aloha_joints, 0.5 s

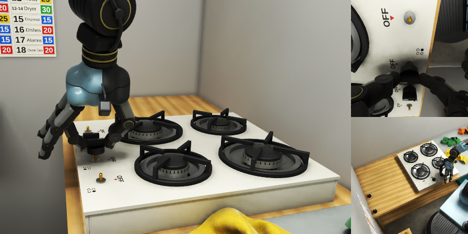R joints 85 39 56 144 -39 23 -154, 391 -136 110, 8 31 -95, -92 38 4, 28, tips 0 -27 175, 30 96 176, 0 24 178, -30 101 175. Torso joints 589. Camera 110 -737 365, 60 74 -30, 78 -62 4
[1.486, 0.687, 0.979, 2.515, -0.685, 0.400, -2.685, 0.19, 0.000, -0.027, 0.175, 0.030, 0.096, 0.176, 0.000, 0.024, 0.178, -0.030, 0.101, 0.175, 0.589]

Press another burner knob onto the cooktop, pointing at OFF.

[1.462, 0.716, 0.948, 2.514, -0.756, 0.387, -2.629, 0.09, 0.000, 0.010, 0.158, 0.030, 0.096, 0.176, 0.000, -0.030, 0.144, -0.030, 0.107, 0.170, 0.589]
